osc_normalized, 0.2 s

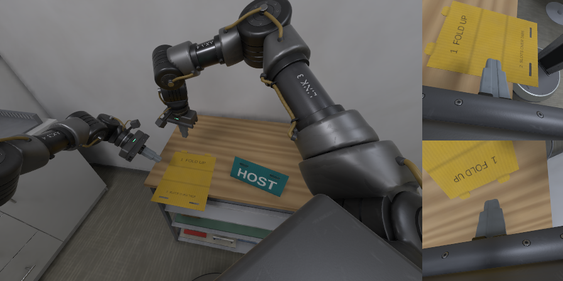R 591 -212 139, 12 -11 -99, 80 60 3, 0. L 569 -80 87, -54 -58 -62, -73 68 0, 0. Base. Head -32 42. Camera 121 -44 539, 63 -39 -67, -53 -85 0

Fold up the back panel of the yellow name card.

[0.047, -0.074, -0.134, 0.071, -0.078, -0.567, 1.00, 0.001, 0.000, -0.058, 0.000, 0.000, 0.000, 1.00, 0.000, 0.000, 0.000, 0.000, 0.000]
